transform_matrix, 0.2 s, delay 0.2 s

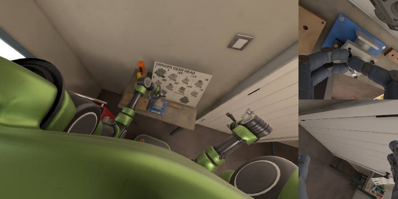R 436 -432 242, 66 -39 -64, 55 -33 77, 126, tips 0 -75 146, 12 74 147, -12 74 147. L 457 100 80, -12 -12 -99, 51 -86 5, 0, tips 0 8 129, 12 -8 132, -12 -6 130. Base. Head 20 66. Camera 88 20 918, 38 14 -91, 34 -94 0
right matrix: 0.511 0.553 0.658 0.436 0.859 -0.327 -0.393 -0.432 -0.002 0.766 -0.643 0.242; gripper: 0.126; thumb: 0.000 -0.075 0.146; index: 0.012 0.074 0.147; middle: -0.012 0.074 0.147
left matrix: 0.854 0.506 -0.119 0.457 0.493 -0.861 -0.122 0.100 -0.164 0.046 -0.985 0.080; gripper: 0.000; thumb: 0.000 0.008 0.129; index: 0.012 -0.008 0.132; middle: -0.012 -0.006 0.130
base: 0.000 0.000 0.000
head: 0.350 1.151

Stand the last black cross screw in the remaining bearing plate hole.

right matrix: 0.511 0.553 0.658 0.436 0.859 -0.327 -0.393 -0.432 -0.002 0.766 -0.642 0.242
left matrix: 0.854 0.506 -0.117 0.457 0.493 -0.861 -0.123 0.099 -0.163 0.047 -0.985 0.073; thumb: 0.000 0.006 0.129; index: 0.012 -0.005 0.130
